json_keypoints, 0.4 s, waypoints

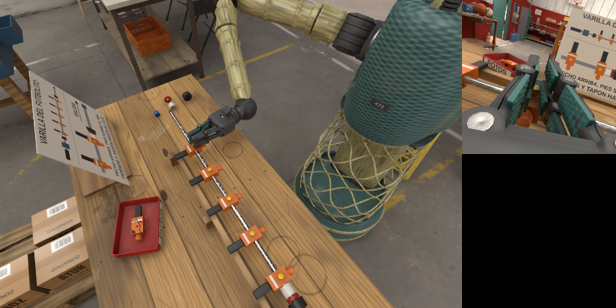R 738 -344 122, 100 -1 4, -1 -100 -1, 11. Base. Camera 983 157 734, -38 -48 -79, -75 66 -4
{"arm": {"points": [618.1, -342.5, 118.1, 738.2, -328.5, 122.6, 737.8, -359.5, 122.3]}, "base": [0.0, 0.0, 0.000]}

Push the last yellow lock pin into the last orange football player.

{"arm": {"points": [618.3, -343.0, 108.9, 738.3, -334.4, 111.7, 738.1, -354.5, 111.6]}}
